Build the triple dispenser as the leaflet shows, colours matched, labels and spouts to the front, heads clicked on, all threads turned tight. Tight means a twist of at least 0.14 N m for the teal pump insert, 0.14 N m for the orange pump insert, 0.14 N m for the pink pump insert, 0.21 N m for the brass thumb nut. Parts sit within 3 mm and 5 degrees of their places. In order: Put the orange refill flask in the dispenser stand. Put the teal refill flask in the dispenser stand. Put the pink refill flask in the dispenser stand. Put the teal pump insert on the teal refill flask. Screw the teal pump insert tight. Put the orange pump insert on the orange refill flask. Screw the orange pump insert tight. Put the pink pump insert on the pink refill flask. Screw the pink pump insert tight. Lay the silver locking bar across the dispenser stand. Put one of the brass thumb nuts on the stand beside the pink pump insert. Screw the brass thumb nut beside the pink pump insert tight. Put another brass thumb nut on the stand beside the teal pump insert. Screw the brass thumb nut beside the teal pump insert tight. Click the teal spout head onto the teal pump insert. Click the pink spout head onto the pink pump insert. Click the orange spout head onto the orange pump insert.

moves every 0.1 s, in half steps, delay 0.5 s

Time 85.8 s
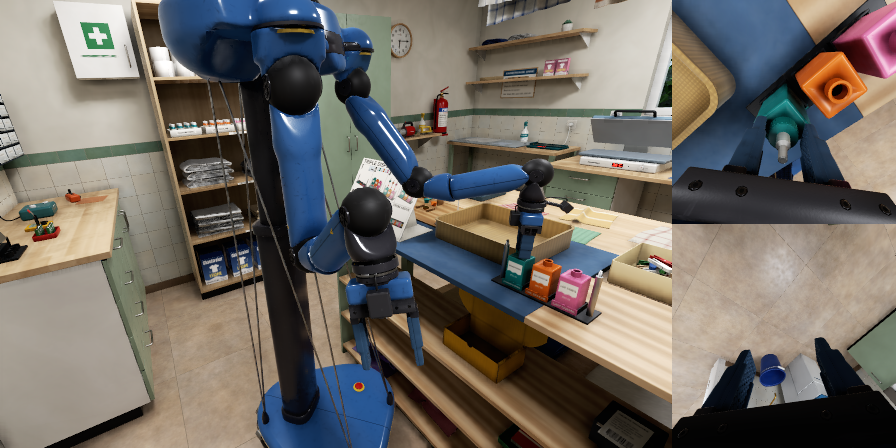C521 R516595346514595471598482488069e480584423 L627612460500600501467500406040e560566501

L500498500499398498500
L500498500500398500500
L500500500501398502500
L498500501500396500500
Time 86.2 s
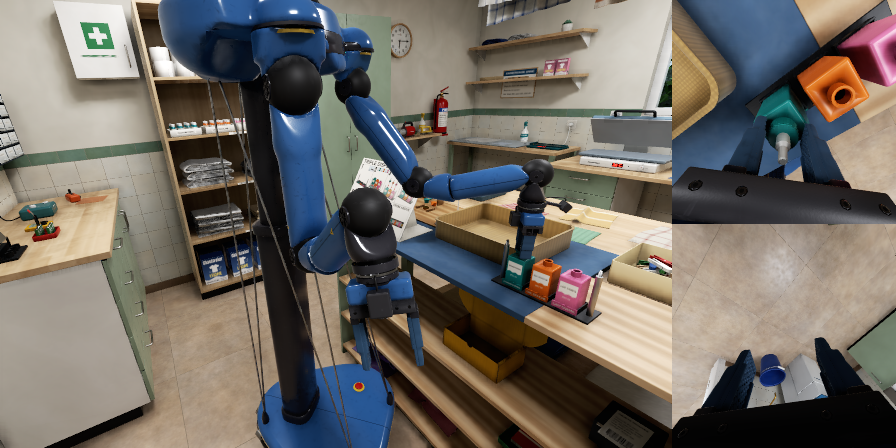C521 R516595346514595471598482488069e480584423 L627612460499600500490500400040e560566501

L498500501502396499500
L500500500500398500500
L500498500500398500500
L500498500500398500500
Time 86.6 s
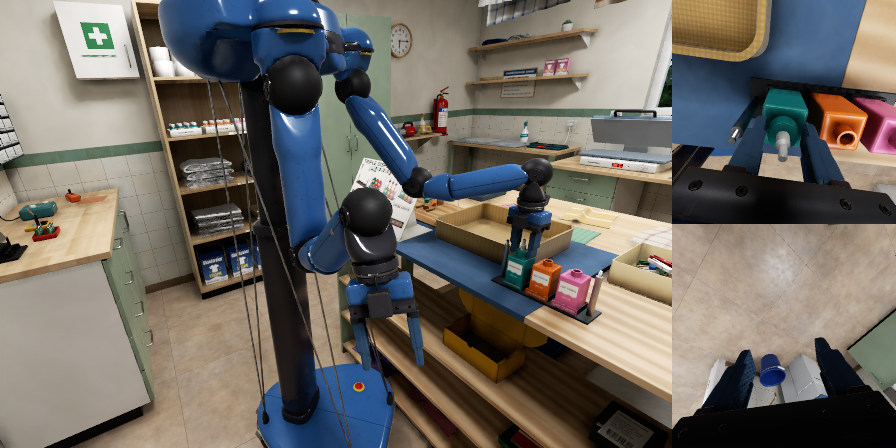C521 R516595346514595471598482488069e480584423 L627611460500600500562500422040e560566501

L500500500500398500500
L500500500500398500500
L500500500500398500500
L500500500500398500500
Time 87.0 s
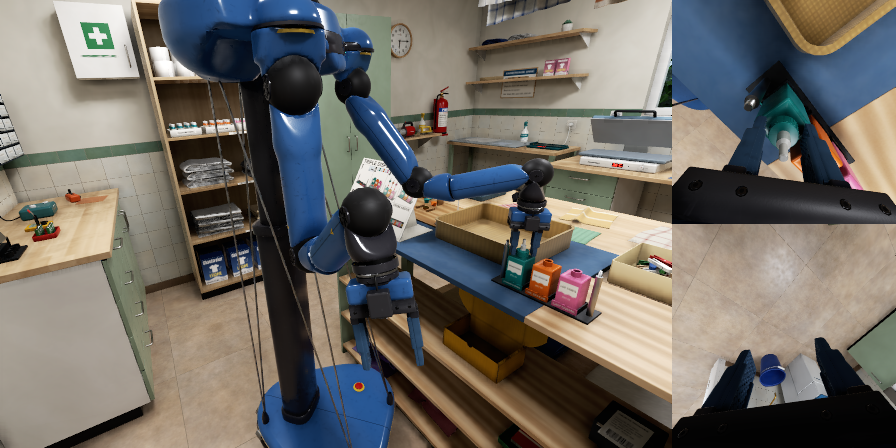C521 R516595346514595471598482488069e480584423 L627612460500600500599500490040e560566501

L500500500500398500500
L500498500500398500500
L498498501500398500500
L498500501500398500500
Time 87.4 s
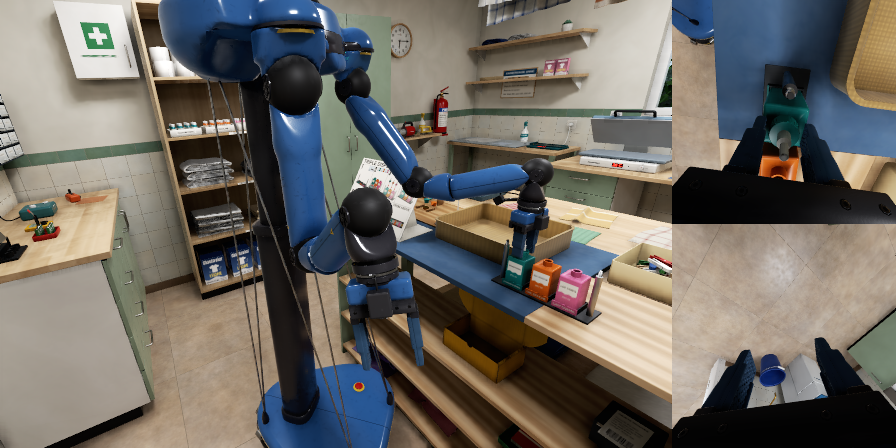C521 R516595346514595471598482488069e480584423 L627611460500600500578500563040e560566501

L500500500500398500500
L500500500500398500500
L500498500500398500500
L500500500502398499500
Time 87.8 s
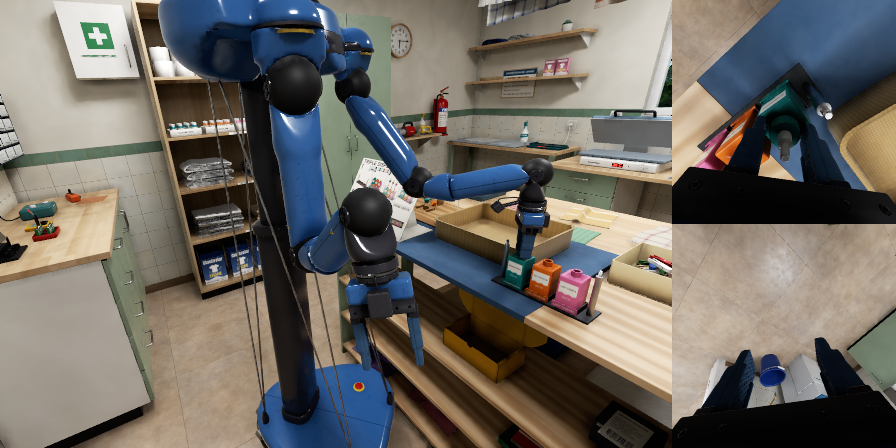C521 R516595346514595471598482488069e480584423 L627611460500600500510500599040e560566501

L500500500502404499500
L500500500500442500500
L500498500499480498500
hold
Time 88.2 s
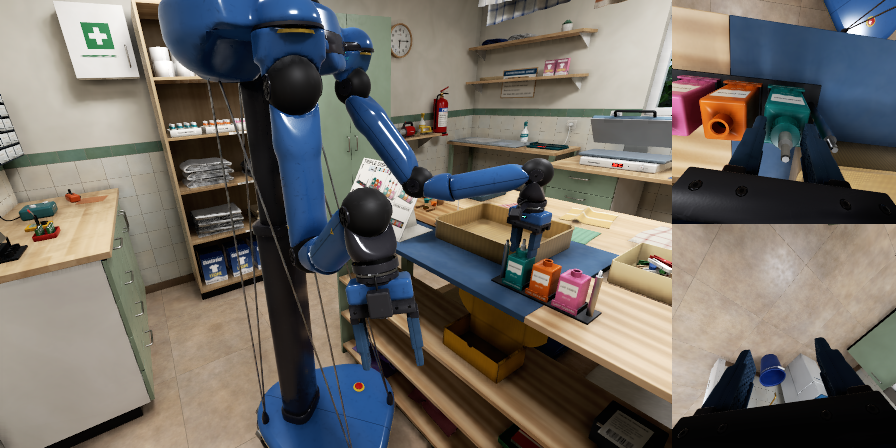C521 R516595346514595471598482488069e480584423 L627612460500600500437500578040e560566501

L498500501500500500486
hold
hold
hold
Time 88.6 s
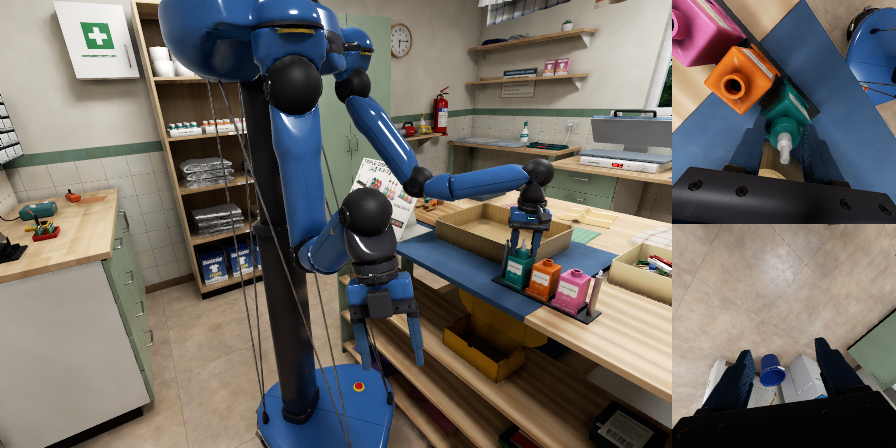C521 R516595346514595471598482488069e480584423 L627612460499600501406499533040e560566501

hold
hold
hold
hold
L500500500500544500500
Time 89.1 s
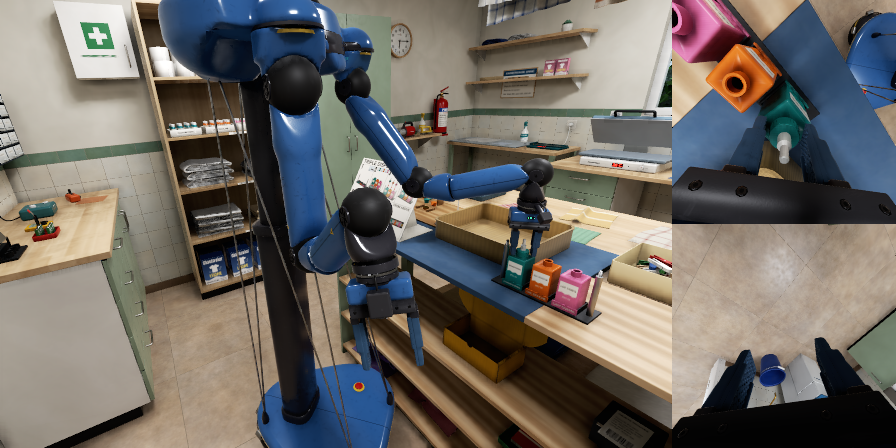C521 R516595346514595471598482488069e480584423 L627612460500600501405500532038e560566501

L500502500500588500500
L500502500500600500500
L500502500500602500500
L502502499498602501500
L502502499499602502500
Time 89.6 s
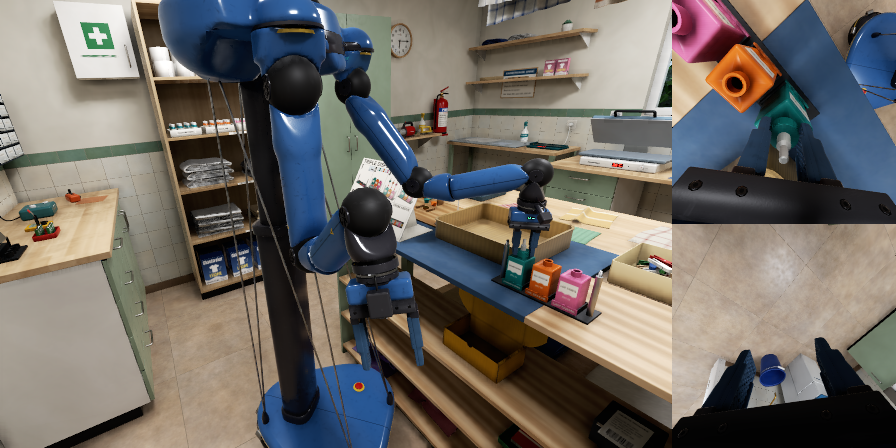C521 R516595346514595471598482488069e480584423 L627612460500600501411500545030e560566501

L502502499500602500500
L500502500500602500500
L500502500500602500500
L502502499500602500500
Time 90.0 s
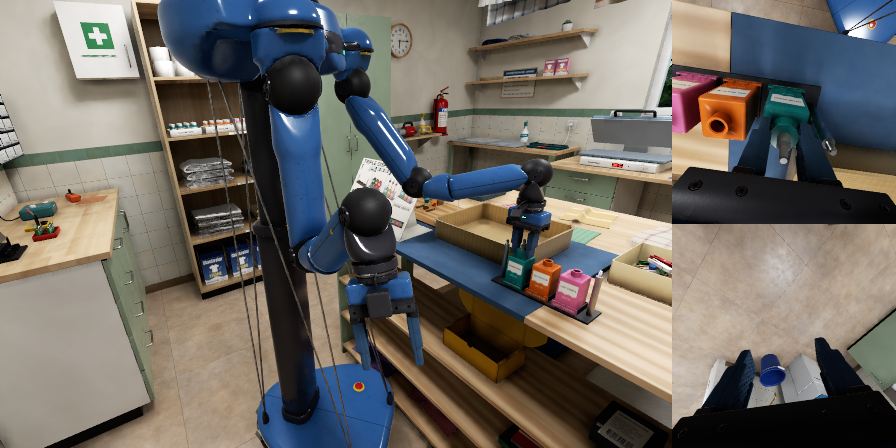C521 R516595346514595471598482488069e480584423 L627612460500600500468500595030e560566501

L502502499500602500500
L500502500500602500500
L499502498500602500500
L501502498500596500500
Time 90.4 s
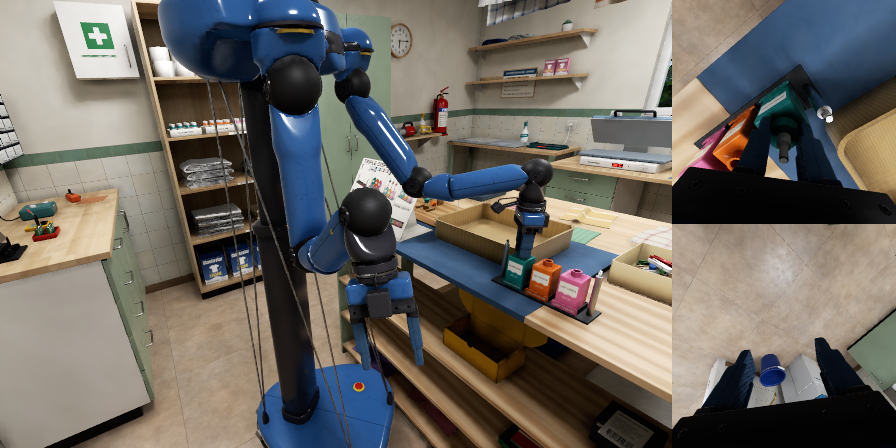C521 R516595346514595471598482488069e480584423 L627612460500600500544500590030e560566501

L500502500500562500500
L500502500
L500502500500506500495
hold
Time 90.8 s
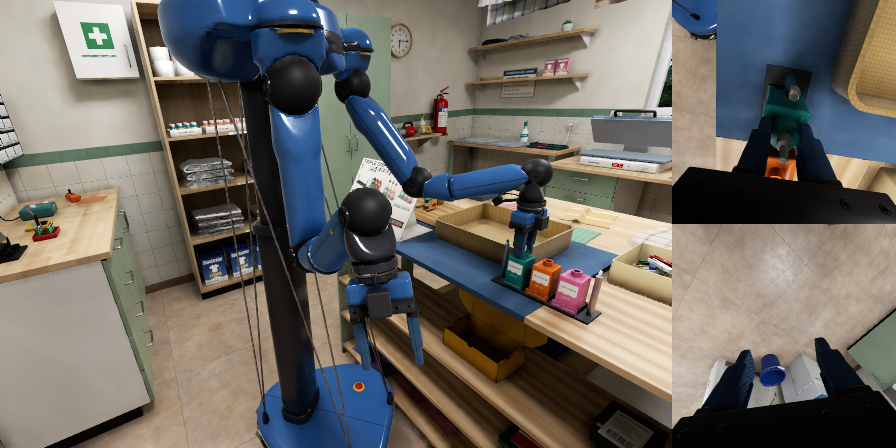C521 R516595346514595471598482488069e480584423 L627612460500600501594500534032e560566501

hold
hold
hold
hold
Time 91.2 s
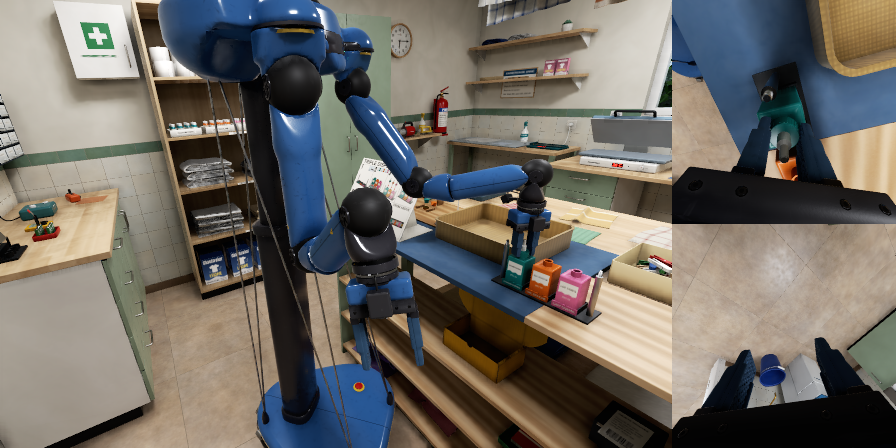C521 R516595346514595471598482488069e480584423 L627612460500600500600500508031e560566501

L500502500500528500500
L500502500500552500500
L500500500500540500500
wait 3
L500500500500524500500
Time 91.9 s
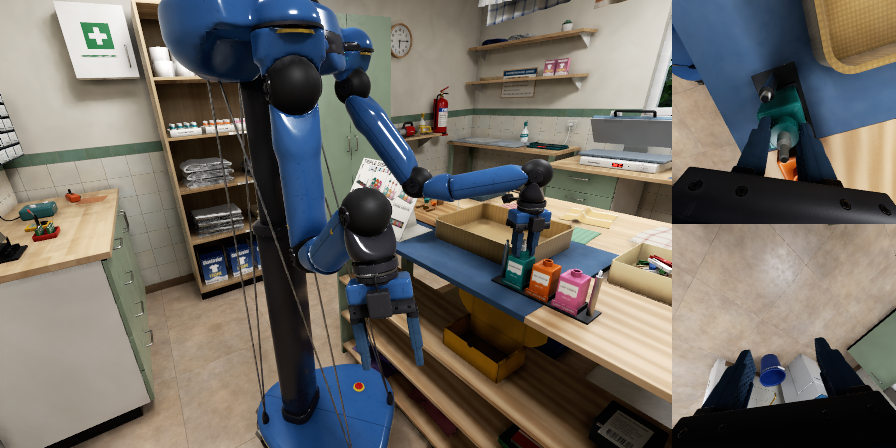C521 R516595346514595471598482488069e480584423 L627612460500600500600500494031e560566501

L500500500500544500500
L500500500500532500500
hold
hold
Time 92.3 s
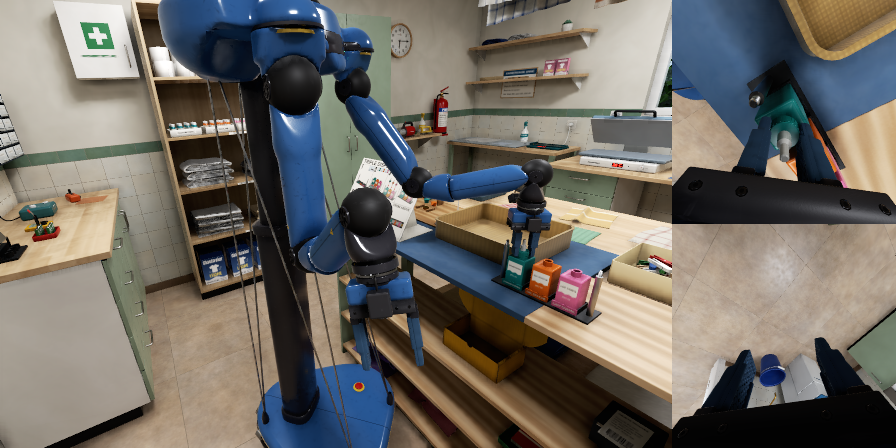C521 R516595346514595471598482488069e480584423 L627612460500600500598500483030e560566501

hold
hold
L502500501
hold
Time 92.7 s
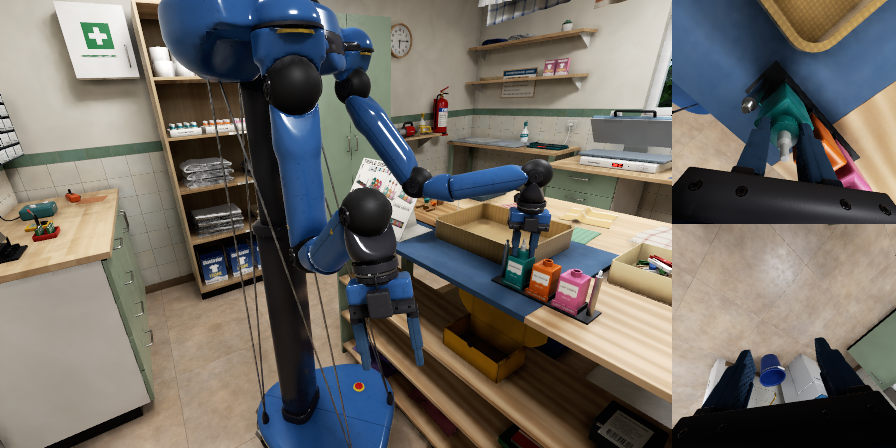C521 R516595346514595471598482488069e480584423 L627612460500600500593500464031e560566501

hold
L502502499500502500512
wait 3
L500496500
L499478502
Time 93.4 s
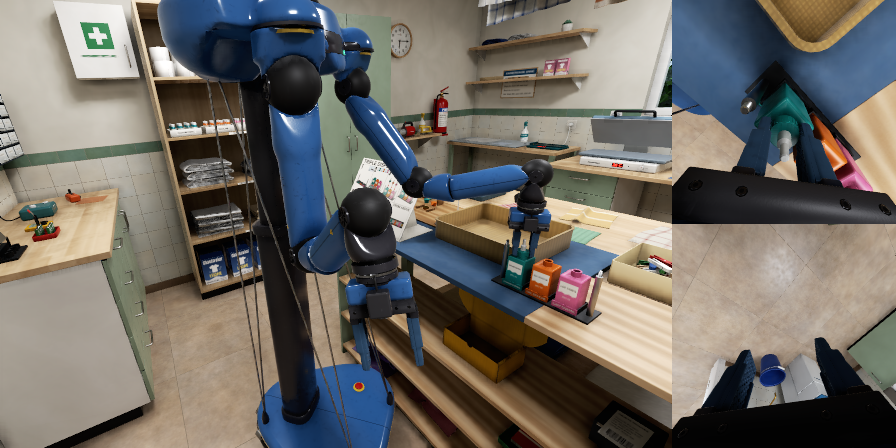C521 R516595346514595471598482488069e480584423 L627612460500600500593500464031e560566501

L501454504499500496500
L505430509494496487500
L507414517490492480504
L506408523487490474500
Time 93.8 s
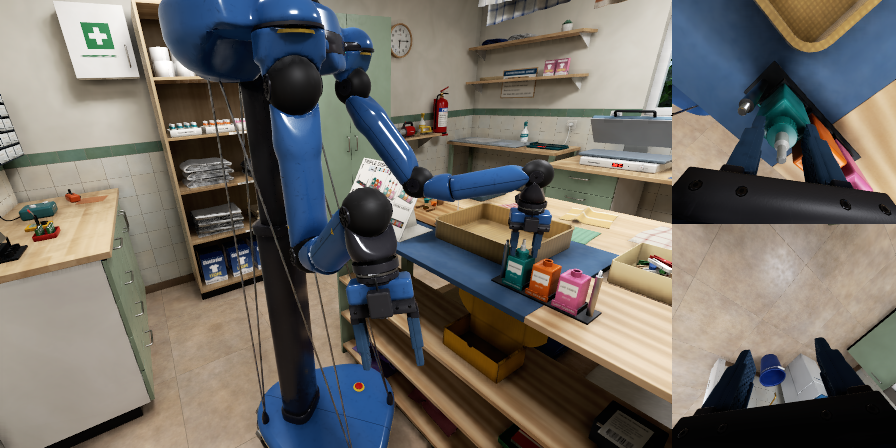C521 R516595346514595471598482488069e480584423 L627612460500600500593500463043e560566501

L509406527484490471505
L510410528484488469500
L510410530484488469500
L510414537485486473500
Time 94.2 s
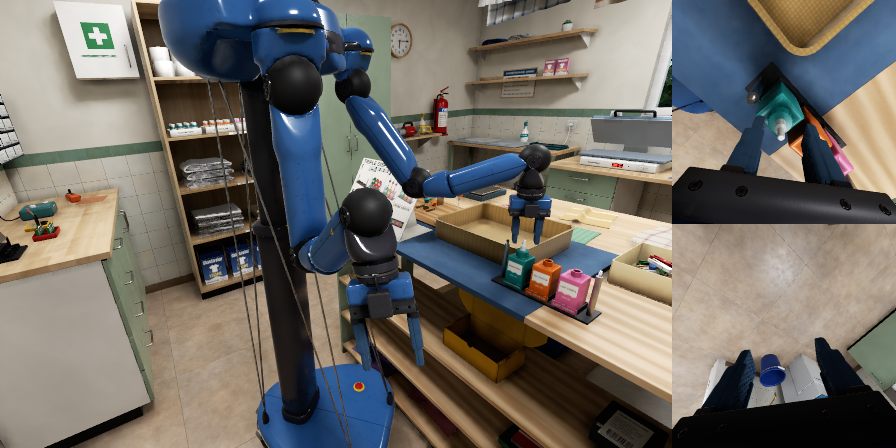C521 R516595346514595471598482488069e480584423 L628598462509600496593490466043e559567502

L512418546485482475503
L512428559484478477500
L511438572484474479500
L510452582487470483500
